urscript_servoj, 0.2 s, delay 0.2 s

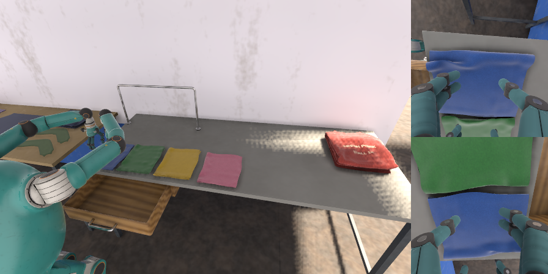R joints 100 31 -56 62 75 -100 -132, 613 -63 886, 0 0 -100, -100 -1 0, 69, tips 0 -44 146, 12 43 147, -12 42 146. L joints 108 37 -74 64 -89 90 51, 612 75 885, -1 0 -100, 100 2 -1, 69, tips 0 44 145, 12 -42 147, -12 -42 147. Torso joints 415. Base. Camera -326 -951 1683, 80 24 -55, 25 -97 -6
servoj([1.7508, 0.5489, -0.9696, 1.0833, 1.3121, -1.7403, -2.2984]) # right
rq_move(115) # right
set_thumb([0.000, -0.044, 0.146]) # right
set_index([0.012, 0.043, 0.147]) # right
set_middle([-0.012, 0.042, 0.146]) # right
servoj([1.8865, 0.6459, -1.2932, 1.1106, -1.5530, 1.5644, 0.8890]) # left
rq_move(116) # left
set_thumb([0.000, 0.044, 0.145]) # left
set_index([0.012, -0.042, 0.147]) # left
set_middle([-0.012, -0.042, 0.147]) # left
set_torso([0.415])
set_base([0.000, 0.000, 0.0000])

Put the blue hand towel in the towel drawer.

servoj([1.7500, 0.5498, -0.9694, 1.0853, 1.3116, -1.7395, -2.2974]) # right
rq_move(114) # right
set_middle([-0.012, 0.043, 0.146]) # right
servoj([1.8865, 0.6463, -1.2935, 1.1123, -1.5539, 1.5637, 0.8901]) # left
rq_move(115) # left
set_base([-0.002, 0.000, -0.0001])
